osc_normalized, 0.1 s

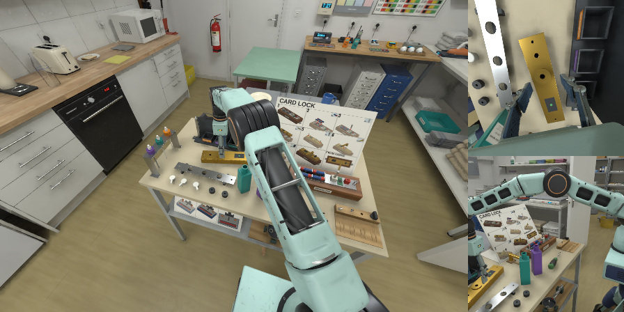R 567 397 71, -1 -1 -100, 97 25 -1, 71. Base. Camera -4 159 681, 65 20 -73, 30 -95 0

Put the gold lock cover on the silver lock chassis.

[0.001, 0.001, -0.003, 0.000, 0.000, 0.000, -0.03, 0.000, 0.000, 0.000]
